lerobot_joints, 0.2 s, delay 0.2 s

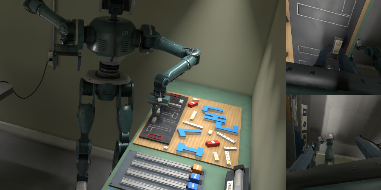R joints -30 133 38 110 -56 78 -138, 406 -265 288, 0 0 -100, 0 -100 0, 110. L joints 86 47 -102 98 -96 76 27, 468 230 58, 0 2 -100, -43 -90 -1, 28. Torso joints 450. Base. Camera 2158 -255 977, -89 20 -42, 17 98 12
{"right_j1.pos": -30.2, "right_j2.pos": 132.7, "right_j3.pos": 38.2, "right_j4.pos": 110.4, "right_j5.pos": -55.9, "right_j6.pos": 78.1, "right_j7.pos": -138.3, "right_grip.pos": 100, "left_j1.pos": 85.6, "left_j2.pos": 47.0, "left_j3.pos": -102.1, "left_j4.pos": 98.1, "left_j5.pos": -95.7, "left_j6.pos": 76.2, "left_j7.pos": 26.5, "left_grip.pos": 25, "t1.pos": 450.4, "forward.pos": 0.0, "left.pos": 0.0, "turn_left.pos": 0.0}

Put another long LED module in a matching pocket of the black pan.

{"right_j1.pos": -30.2, "right_j2.pos": 132.7, "right_j3.pos": 38.2, "right_j4.pos": 110.4, "right_j5.pos": -55.9, "right_j6.pos": 78.1, "right_j7.pos": -138.3, "right_grip.pos": 100, "left_j1.pos": 85.1, "left_j2.pos": 57.0, "left_j3.pos": -101.3, "left_j4.pos": 93.9, "left_j5.pos": -94.5, "left_j6.pos": 75.7, "left_j7.pos": 12.2, "left_grip.pos": 28, "t1.pos": 450.4, "forward.pos": 0.0, "left.pos": 0.0, "turn_left.pos": 0.0}
